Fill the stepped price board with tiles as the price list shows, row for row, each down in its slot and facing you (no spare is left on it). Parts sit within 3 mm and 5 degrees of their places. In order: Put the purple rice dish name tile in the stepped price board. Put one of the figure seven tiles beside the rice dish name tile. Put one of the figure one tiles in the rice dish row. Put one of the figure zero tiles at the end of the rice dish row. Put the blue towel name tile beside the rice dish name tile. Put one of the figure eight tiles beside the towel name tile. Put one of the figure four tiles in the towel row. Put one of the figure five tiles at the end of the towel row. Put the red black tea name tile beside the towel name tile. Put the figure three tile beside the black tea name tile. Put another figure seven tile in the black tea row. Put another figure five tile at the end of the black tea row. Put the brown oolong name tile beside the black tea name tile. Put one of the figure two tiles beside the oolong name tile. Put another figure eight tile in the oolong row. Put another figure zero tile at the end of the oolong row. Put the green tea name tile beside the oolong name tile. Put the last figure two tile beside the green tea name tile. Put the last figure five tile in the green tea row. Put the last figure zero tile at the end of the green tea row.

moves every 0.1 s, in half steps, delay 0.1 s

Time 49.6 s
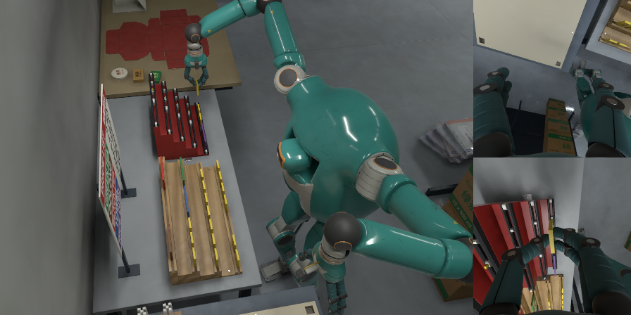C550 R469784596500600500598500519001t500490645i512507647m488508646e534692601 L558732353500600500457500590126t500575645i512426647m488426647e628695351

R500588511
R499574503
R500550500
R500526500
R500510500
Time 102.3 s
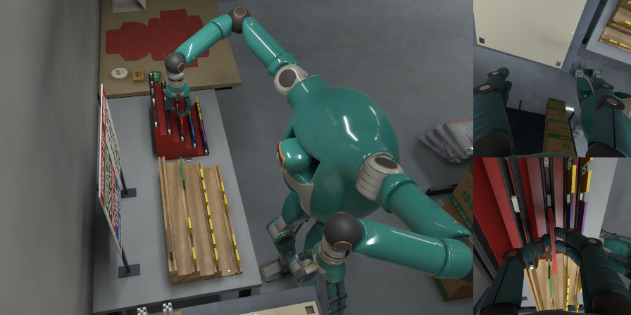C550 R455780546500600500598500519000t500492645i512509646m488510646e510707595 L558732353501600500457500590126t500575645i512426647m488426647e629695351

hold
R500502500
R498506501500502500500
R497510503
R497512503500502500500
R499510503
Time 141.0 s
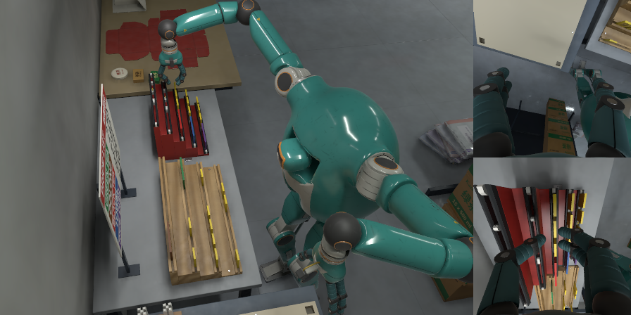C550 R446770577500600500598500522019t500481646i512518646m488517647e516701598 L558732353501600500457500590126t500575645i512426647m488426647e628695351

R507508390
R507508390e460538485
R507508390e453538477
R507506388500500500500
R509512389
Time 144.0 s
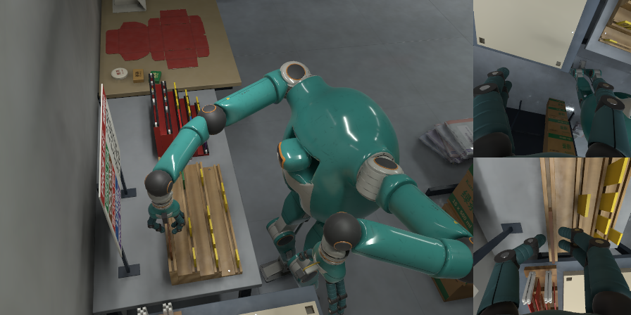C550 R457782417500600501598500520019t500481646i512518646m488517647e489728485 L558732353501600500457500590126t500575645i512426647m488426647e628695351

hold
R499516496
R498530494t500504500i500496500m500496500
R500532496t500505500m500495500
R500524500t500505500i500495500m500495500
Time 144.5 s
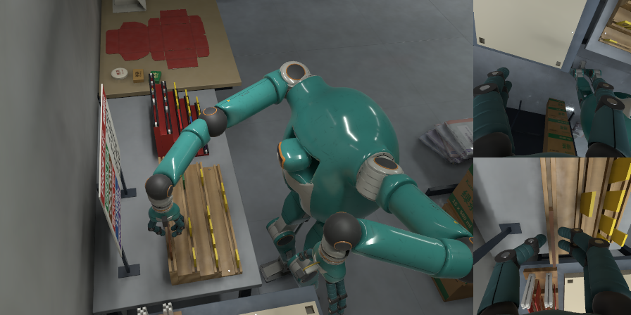C550 R457787417500600500598500520014t500484646i512515646m488515647e490730484 L558732353501600500457500590126t500575645i512426647m488426647e628695351

R500514500t500505500i500495500m500495500
Rt500505500i500495500m500495500
R500500500t500505500i500495500m500495500
Rt500505500i500495500m500495500
Rt500503499i500498499m500498499
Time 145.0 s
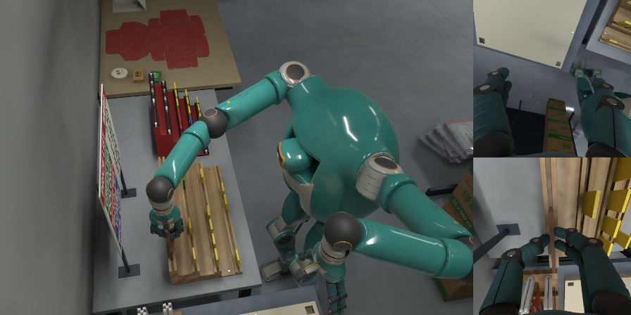C550 R457788417500600500598500520003t500489646i512510647m488510647e490731484 L558732353500600500457500590126t500575645i512426647m488426647e628695351

Rt500509496i500494497m500493497
R498498501t500515491i500489494m500488494
R500484500t500517491i500487494m500487494
R499468503m500486493
R499456513m500486494
R497454531
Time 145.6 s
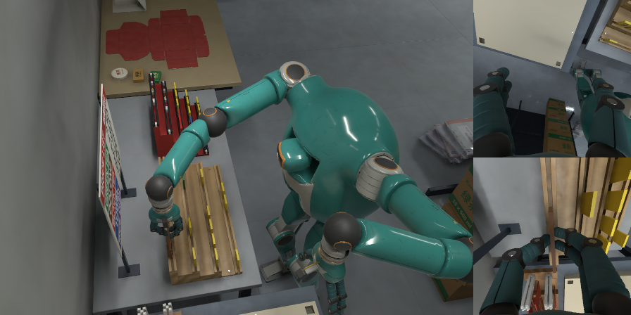C550 R457785417500600500598500520001t500491645i512509646m488509646e489729484 L558732353501600500457500590126t500575645i512426647m488426647e628695351

R491460559
R488468586
R487474601
R487474606500500500500
R488478603500500500500e475488608
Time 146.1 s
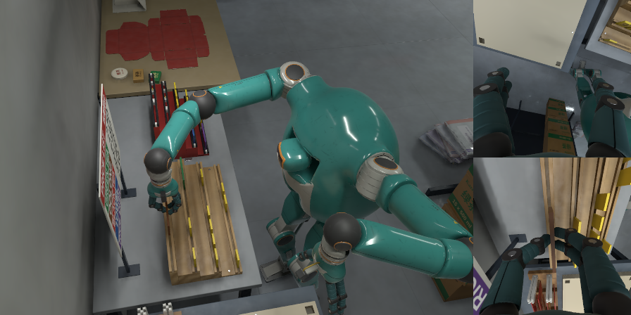C550 R455775437500600500598500520000t500491645i512509646m488509646e477728511 L558732353501600500457500590126t500575645i512426647m488426647e628695351

R489480605e481482608
R489482607e491488604
R488486608
R487484606500500500500
R489488605
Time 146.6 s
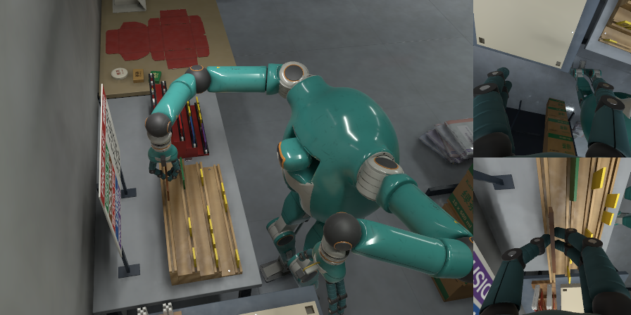C550 R452770464500600500598500520000t500491645i512509646m488509646e475725534 L558732353500600500457500590126t500575645i512426647m488426647e629695351

R489490605
R487490606
R488492608
R489494607
R489496607
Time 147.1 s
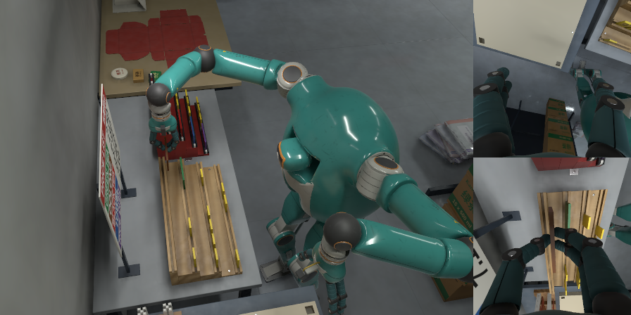C550 R449767496500600500598500520000t500491645i512509646m488509646e482722564 L558732353500600500457500590126t500575645i512426647m488426647e629695351

R488498608
R488498608
R488500608
R489502607
R490504602
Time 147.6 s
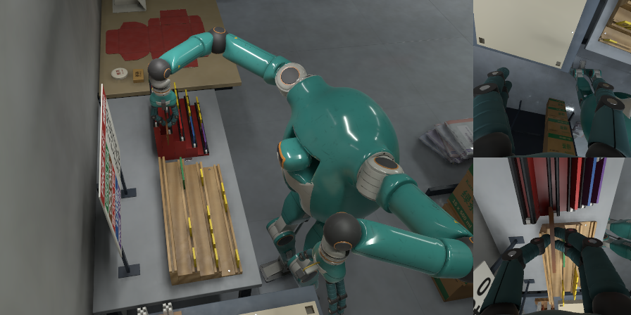C550 R446767522500600500598500520000t500491645i512509646m488509646e492717580 L558732353500600500457500590126t500575645i512426647m488426647e629695351

R490504592
R492506574
R494508545
R498508522
R500506506
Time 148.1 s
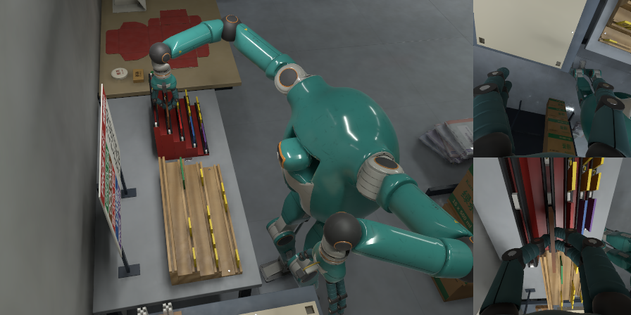C550 R444769544500600500598500520000t500491645i512509646m488509646e502712590 L558732354500600500457500590126t500575645i512426647m488426647e629695351

R501504502
R500502500
hold
hold
R499502498
R500504494
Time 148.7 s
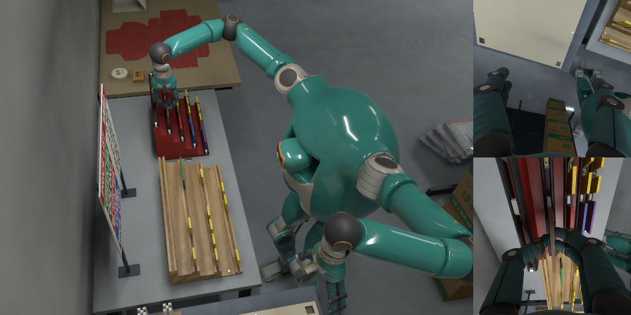C550 R444770545500600500598500520000t500491645i512509646m488509646e503712591 L558732353501600500457500590126t500575645i512426647m488426647e629695351

R501506491
R502508493500498500500
R501510497
R500512500
R498512501
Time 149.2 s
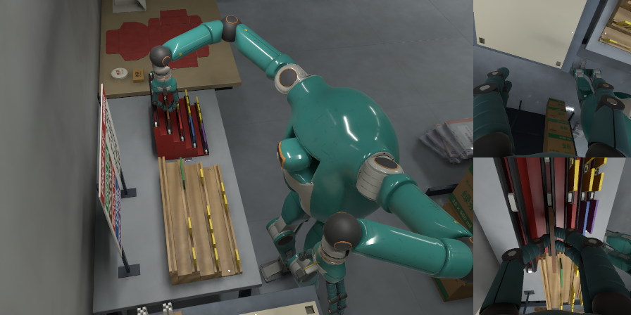C550 R444772543500600500598500520000t500491645i512509646m488509646e502713590 L558732353501600500457500590126t500575645i512426647m488426647e629695351

R496512501
R498512501
R499510498
hold
hold
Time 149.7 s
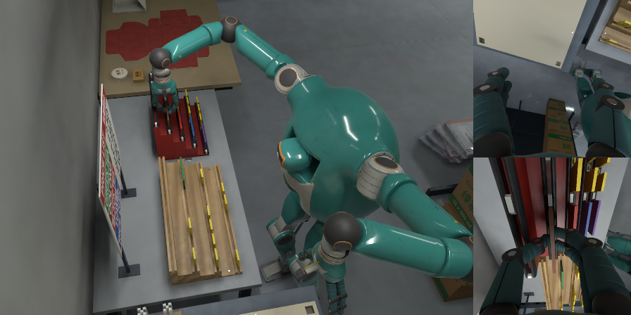C550 R443775543500600500598500520000t500491645i512509646m488509647e502714590 L558732353501600500457500590126t500575645i512426647m488426647e628695351

hold
R499500503
hold
Rt500511495i500491497m500490496
R500500500t500503499i500497499m500497499
Rt500499500i500501500m500501500
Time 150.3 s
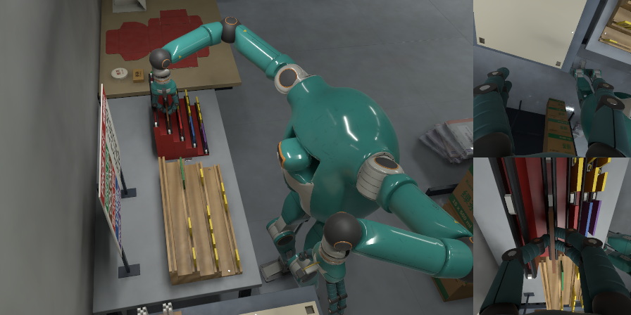C550 R443775544500600500598500520001t500491645i512509646m488509647e502714590 L558732353500600500457500590126t500575645i512426647m488426647e629695351

Rt500498500i500502500m500502500
Rt500497500i500503500m500503500
Rt500496500i500504500m500505500
Rt500493500i500506500m500506500
hold
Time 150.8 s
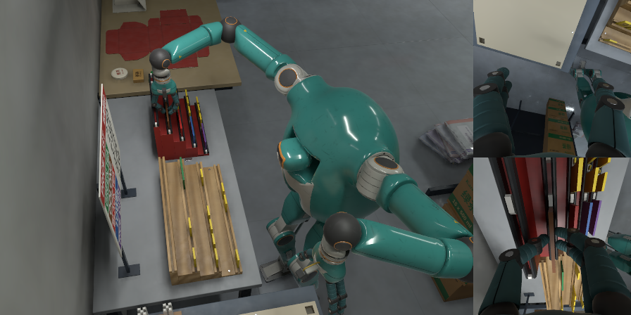C550 R443775544500600500598500520012t500485646i512514647m488514647e502714590 L558732353501600500457500590126t500575645i512426647m488426647e629695351

hold
hold
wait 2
R500484500
R501468497
R506454493
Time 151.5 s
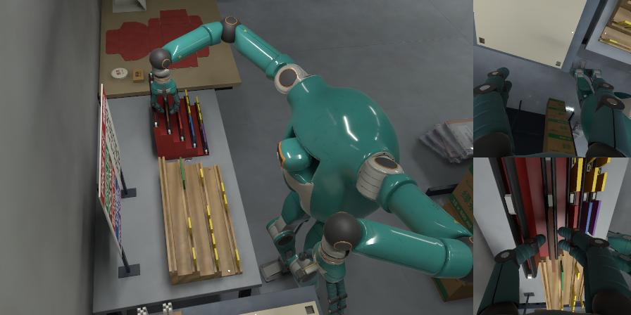C550 R443773544500600500598500520019t500481646i512517647m488517647e502714590 L558732353501600500457500590126t500575645i512426647m488426647e628695351

R511452485
R521462466
R532482449
R545502433
R552518422e484506485
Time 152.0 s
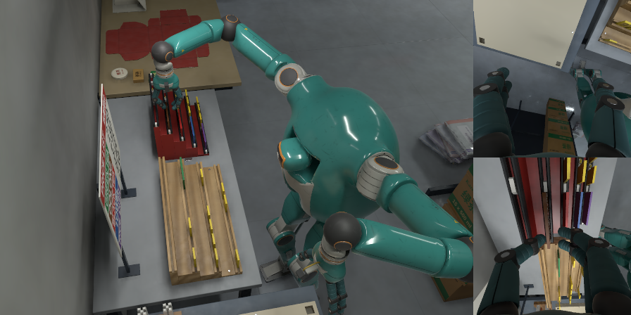C550 R449764535500600500598500520019t500481646i512517647m488517647e500712588 L558732353501600500457500590126t500575645i512426647m488426647e628695351

R554532417
R553540420
R552548422
R551552425498502501500
R549556426
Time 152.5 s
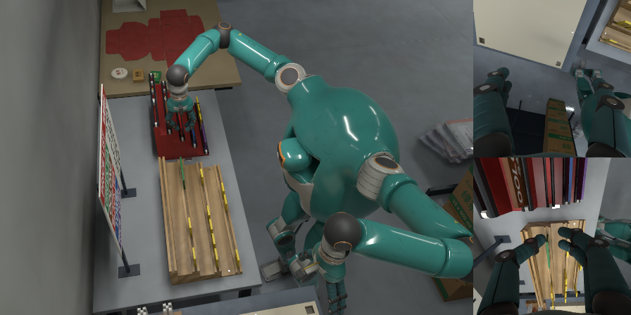C550 R464773513500600500598500520019t500481646i512517647m488517647e493719581 L558732353501600500457500590126t500575645i512426647m488426647e629695351

R548560428
R546562431500500500500
R545562433
R538554443
R529544457
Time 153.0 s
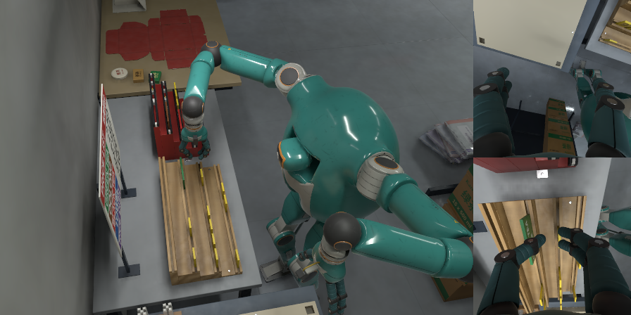C550 R475788496500600500598500520019t500481646i512517647m488517647e486730571 L558732353501600500457500590126t500575645i512426647m488426647e629695351

R516532475
R506518489
R503508497
R500504500
hold
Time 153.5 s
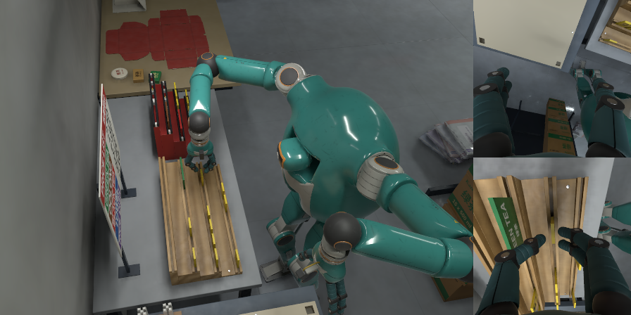C550 R480796490500600500598500520019t500481646i512517647m488517647e483736565 L558732353500600500457500590126t500575645i512426647m488426647e629695351

hold
R500500500
hold
R500502500
R502516499
R502530499t500505500i500496500m500495500
R502532499i500495500m500494500
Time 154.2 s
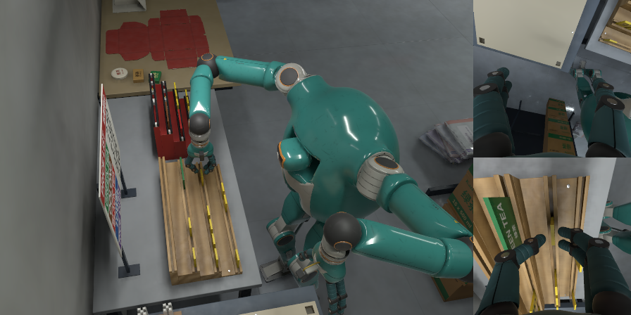C550 R480799490500600500598500520017t500482646i512517647m488516647e484738565 L558732353501600500457500590126t500575645i512426647m488426647e629695351

R499524498t500506500i500495500m500494500
R500514500t500506500i500495500m500494500
R500506500t500506500i500495500m500494500
Rt500506500i500495500m500494500
Rt500500499i500497500m500499499
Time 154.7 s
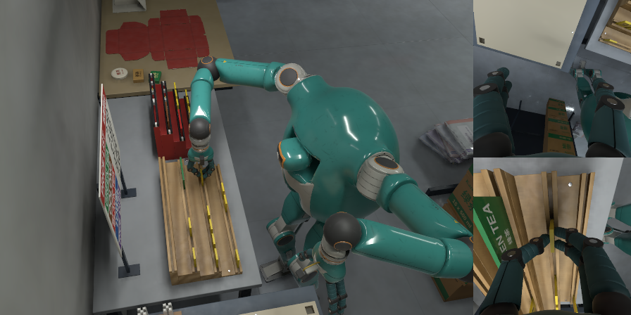C550 R480802489500600500598500520003t500489646i512510647m488509648e484740564 L558732353500600500457500590126t500575645i512426647m488426647e629695351

Rt500507497i500495498m500493497
Rt500514493i500491495m500489494
R500498500t500519490i500488493m500486493
R500482500t500518491
R499464503i500488495m500486494
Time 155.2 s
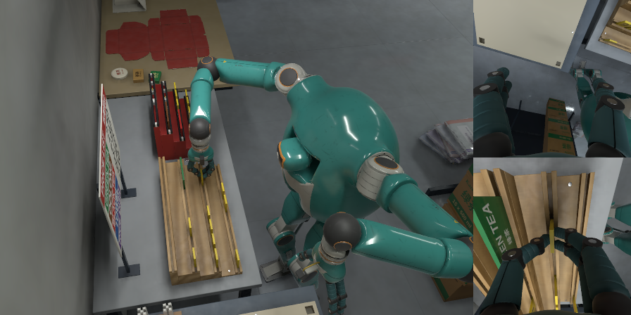C550 R480801489500600500598500520000t500491645i512509646m488508647e484739565 L558732353501600500457500590126t500575645i512426647m488426647e629695351

R493446515
R484436532
R469430554
R461432573
R459434582
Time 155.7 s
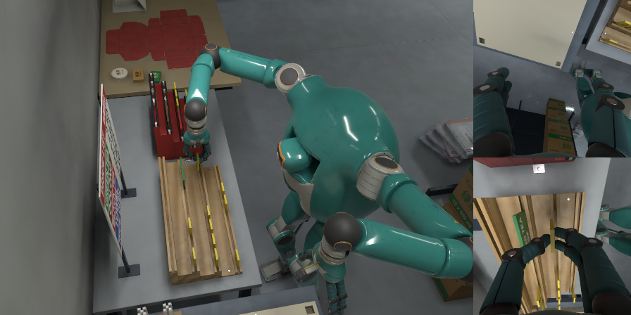C550 R475786498500600500598500520000t500491645i512509646m488508647e486730571 L558732353500600500457500590126t500575645i512426647m488426647e629695351

R457438585
R457442583
R455444584
R456446585
R456448585
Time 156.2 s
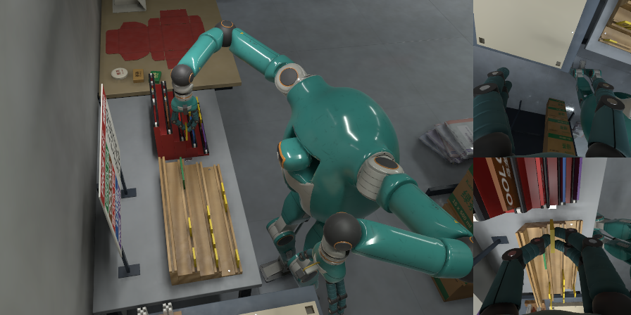C550 R462769523500600500598500520000t500491645i512509646m488508647e500713588 L558732353500600500457500590126t500575645i512426647m488426647e629695351

R454452588
R451454591
R451460591499500498500
R451466591
R453478591
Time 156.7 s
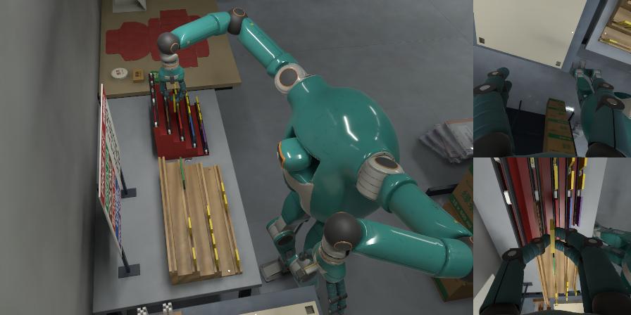C550 R450758546500600499598500519000t500491645i512509646m488508647e507707593 L558732353500600500457500590126t500575645i512426647m488426647e629695351

R454490586
R462512568
R474532549
R485550527
R492556514
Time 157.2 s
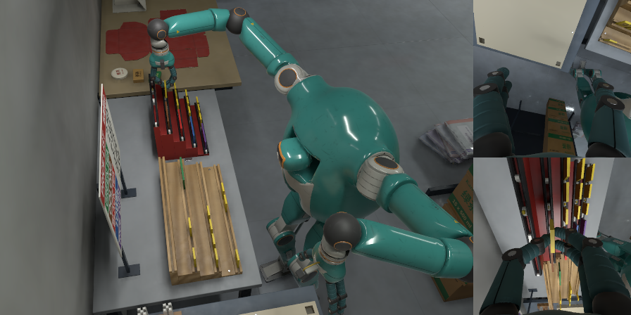C550 R440762564500600499598500520000t500491645i512509646m488508647e509707594 L558732353500600500457500590126t500575645i512426647m488426647e629695351

R498546505
R500526500
R501512497e502492499
Re499494498
R500500500
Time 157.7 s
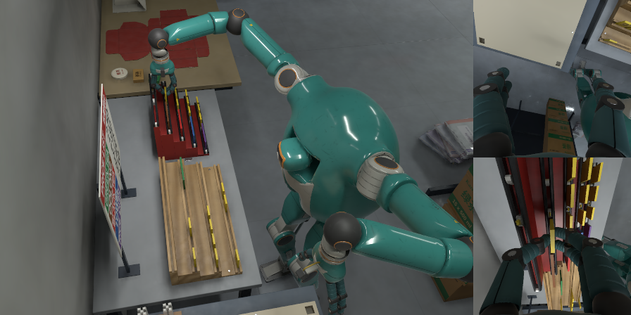C550 R440769565500600500598500519000t500491645i512509646m488508647e509708594 L558732353500600500457500590126t500575645i512426647m488426647e629695351

hold
hold
hold
hold
R498504501500498500500
R496508501500494500500
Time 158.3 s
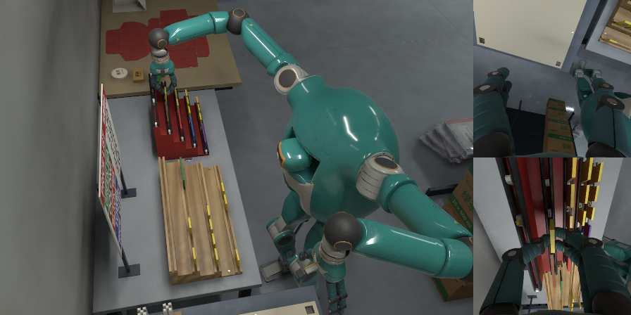C550 R440769565500600500598500519000t500491645i512509646m488508647e509708594 L558732353500600500457500590126t500575645i512426647m488426647e628695351

R496512501
R498512501
R500510500
R500510500t500516492i500487494
R500512500
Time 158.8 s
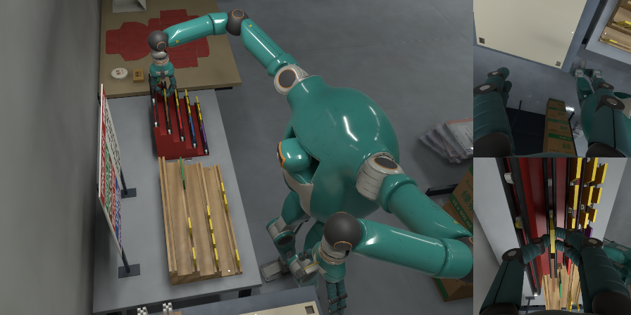C550 R439772565500600500598500522000t500491645i512509646m488508647e508709594 L558732353501600500457500590126t500575645i512426647m488426647e628695351

R498512501
R498512501
R498512501
hold
R500504500
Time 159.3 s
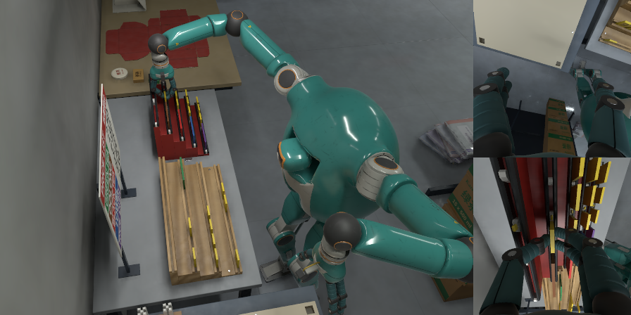C550 R439775565500600499598500522000t500491645i512509646m488508647e508710594 L558732353500600500457500590126t500575645i512426647m488426647e628695351

hold
hold
R500500500
hold
hold
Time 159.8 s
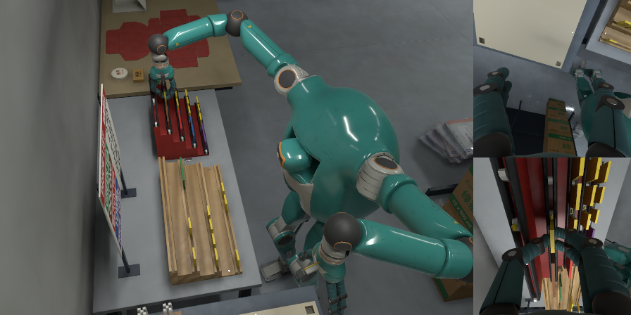C550 R439775565500600500598500522000t500491645i512509646m488508647e508710594 L558732353501600500457500590126t500575645i512426647m488426647e628695351

hold
Rt500511495i500491496m500489496
Rt500503499i500497499m500497499
Rt500499500i500501500m500501500
R498502501t500498500i500502500m500502500
Rt500497500i500503500m500503500
Rt500496500i500504500m500505500
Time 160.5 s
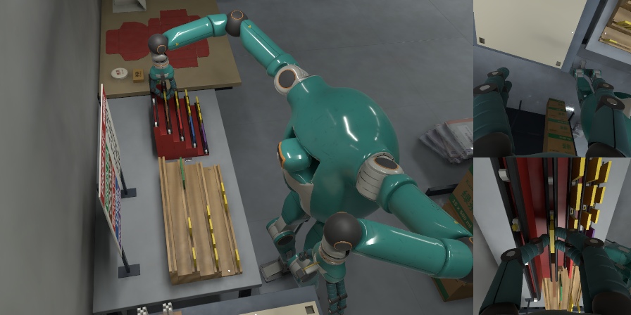C550 R439775565500600500598500522005t500489646i512511646m488510647e508710594 L558732353500600500457500590126t500575645i512426647m488426647e628695351

Rt500493500i500507500m500507500
Ri500505500
hold
hold
hold
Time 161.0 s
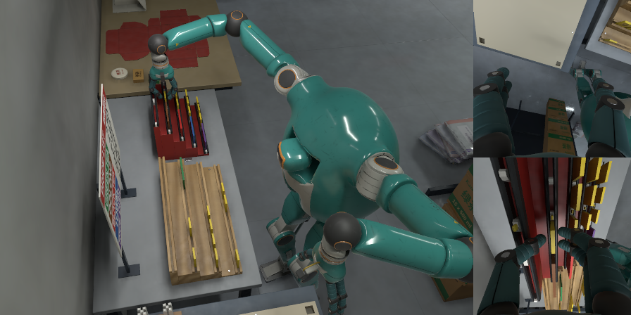C550 R439775565500600500598500522019t500482646i512517646m488518647e508710594 L558732353500600500457500590126t500575645i512426647m488426647e628695351

hold
R500498500
R502484499
R502468499
R506448493
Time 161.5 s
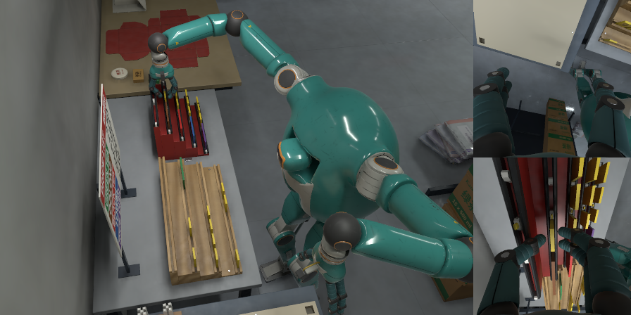C550 R439773565500600500598500522019t500481646i512517646m488518647e508709594 L558732353501600500457500590126t500575645i512426647m488426647e628695351

R512436487
R520444473
R530466456
R542494437502500499500
R552516422
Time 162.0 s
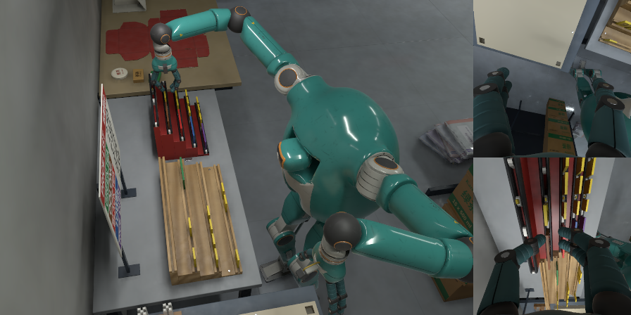C550 R446761555500600500598500522019t500481646i512517646m488518647e510705594 L558732353501600500457500590126t500575645i512426647m488426647e628695351

R557532418
R557542418
R557548418500502500500
R557550418
R558548416
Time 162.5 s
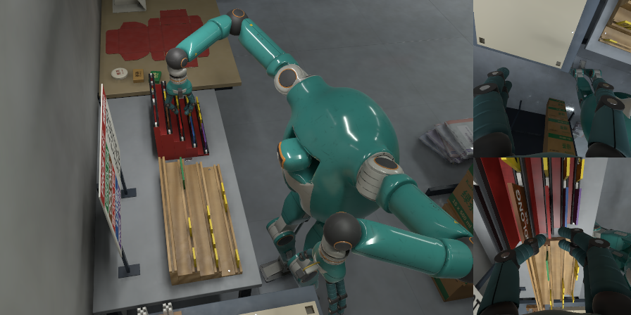C550 R460770535500600501598500521019t500481646i512517646m488518647e507708593 L558732353501600500457500590126t500575645i512426647m488426647e628695351

R557548418
R557548418e461536470
R558548418498502501500e457542461
R557546418
R559550420
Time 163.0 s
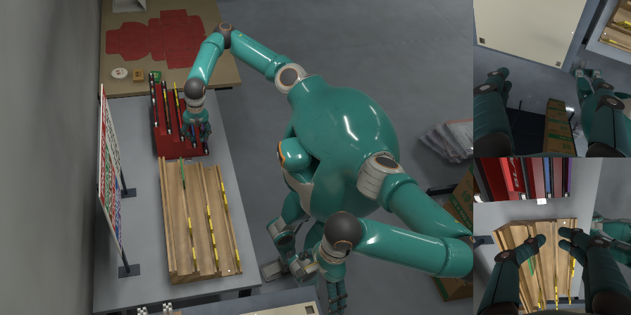C550 R478784510500600500598500521019t500481646i512517646m488518647e494722583 L558732353501600500457500590126t500575645i512426647m488426647e629694351

R558546418500500500500
R558546418
R558548418
R557546420500502500500
R551540431
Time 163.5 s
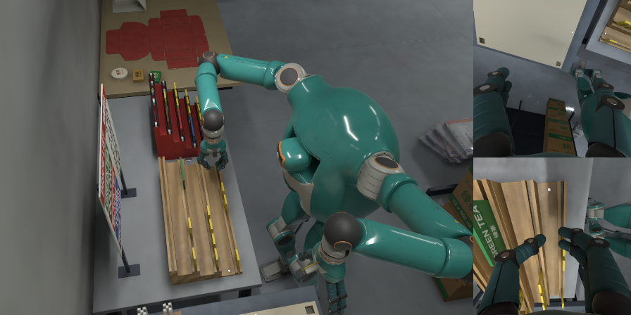C550 R494797488500600501598500520019t500481646i512517646m488518647e483739562 L558732353501600500457500590126t500575645i512426647m488426647e629694351

R541534444
R527526464
R513518484
R505510496
hold
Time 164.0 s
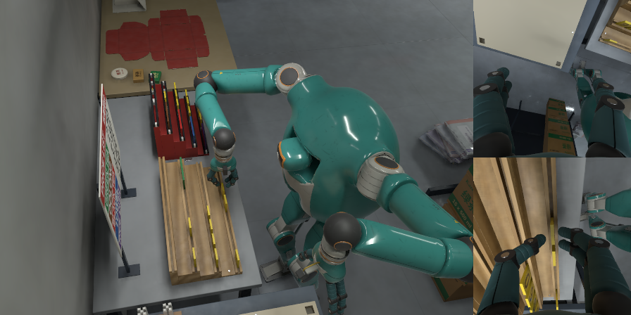C550 R500803480500600501598500520019t500481646i512517646m488518647e481747552 L558732353501600500457500590126t500575645i512426647m488426647e629694351

R500502500
hold
hold
hold
R499512498
R499526496t500505500i500496500m500494499
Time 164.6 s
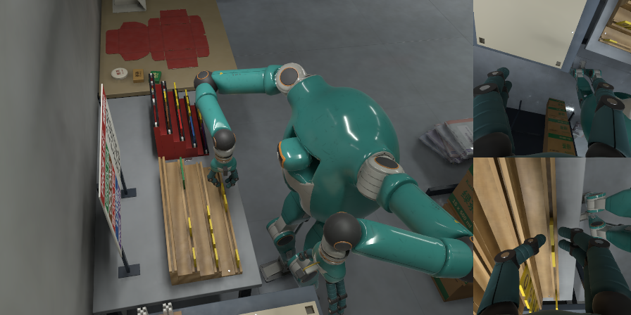C550 R500804480500600500598500520019t500481646i512517646m488518647e481747552 L558732353501600500457500590126t500575645i512426647m488426647e629694351

R499528498
R500522500t500505500i500495500m500494500
R500514500t500505500i500495500m500495500
Rt500505500i500495500m500495500
Rt500505500i500495500m500494500
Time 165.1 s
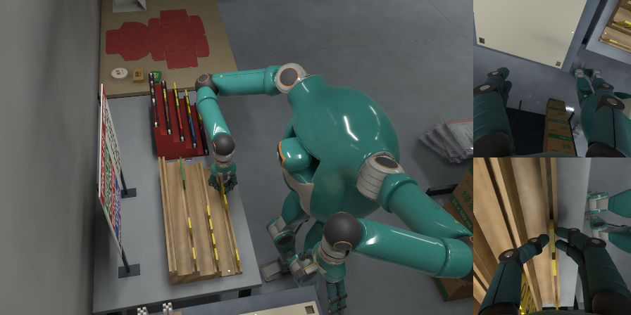C550 R500809479500600500598500520006t500488646i512512647m488511647e482750552 L558732353501600500457500590126t500575645i512426647m488426647e629694351

Rt500501500i500495500m500499500
Rt500504498i500498499m500497498
Rt500511495i500493497m500492496
R500498500t500517491i500490494m500487494
R500484500t500517491i500488494m500487494
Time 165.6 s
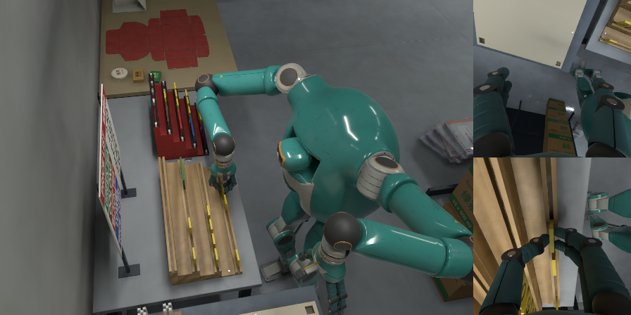C550 R500809479500600500598500520002t500490646i512509647m488509647e482750552 L558732353501600500457500590126t500575645i512426647m488426647e629694351

R499466503m500486494
R490450514t500516492i500488495
R481442529e493452533
R466440551
R454444571
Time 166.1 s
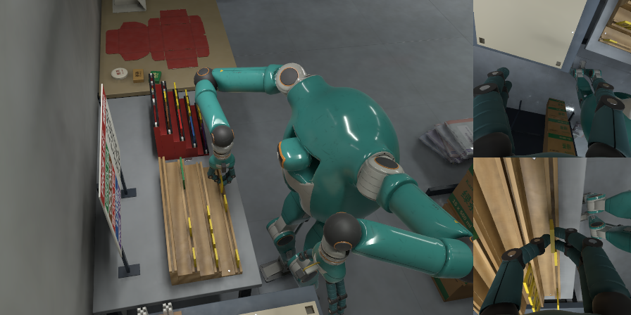C550 R498799482500600500598500520000t500491645i512509646m488509646e481743555 L558732353500600500457500590126t500575645i512426647m488426647e629695351

R449444579
R450446581
R447450580
R448450582
R448452582
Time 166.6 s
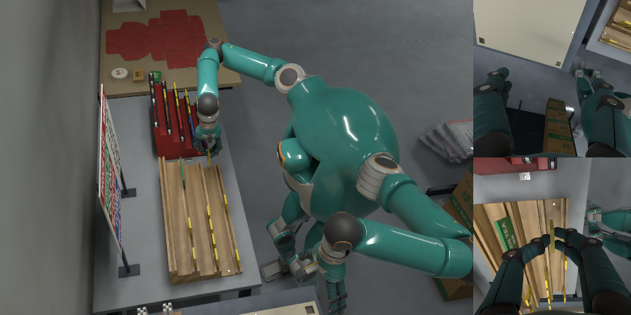C550 R484785503500600500598500520000t500491645i512509646m488509646e490726578 L558732353500600500457500590126t500575645i512426647m488426647e629695351

R448452582
R447454585
R447456585
R447456585500500500500
R447458585
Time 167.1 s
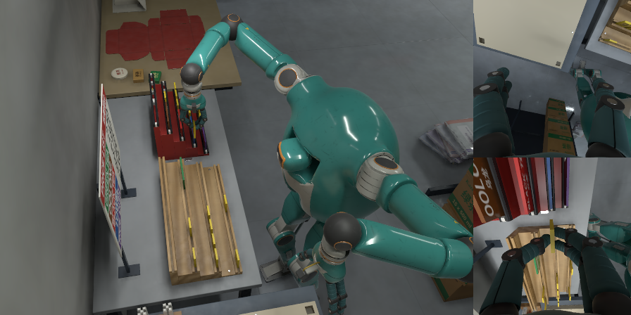C550 R468771528500600500598500520000t500491645i512509646m488509646e507708593 L558732353500600500457500590126t500575645i512426647m488426647e628695351

R445460585
R446462587
R447464586500500500500
R448466588
R446470589
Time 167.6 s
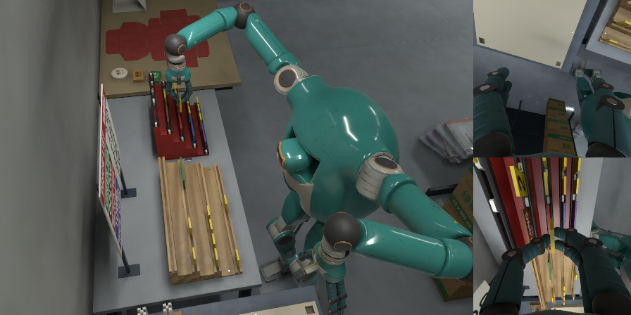C550 R455761549500600500598500519000t500491645i512509646m488509646e514702596 L558732353500600500457500590126t500575645i512426647m488426647e628695351

R446474589
R447482586500500500500
R450494581
R460514564
R472534545502500499500
